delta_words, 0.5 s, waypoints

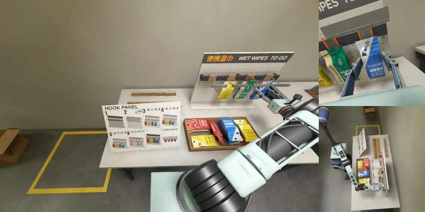R 697 511 585, -2 11 99, 100 0 2, 67. Base. Camera 716, 0 75 66, 100 0 0

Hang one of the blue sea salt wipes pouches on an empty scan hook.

R away 5 tipaway 1 open 20 B500500500
